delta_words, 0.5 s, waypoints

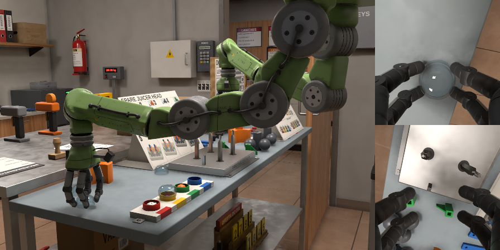R 161 197 1576, 0 100 0, -99 0 15, 53, tips 18 -35 147, 18 35 147, -18 35 146, -18 -35 146. L -280 352 1011, 0 100 0, -32 0 -95, 31, tips 18 23 146, 18 -24 146, -18 -24 146, -18 24 146. Base. Camera 1241, 0 15 99, 100 2 0

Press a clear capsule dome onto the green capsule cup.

R left 90 down 10 near 70 tipaway 0 open 1t500499500i500500500m500500500r500500500 L right 50 up 70 near 10 ccw 18 close 15t500491497i500513496m500513496r500487496 B501500500
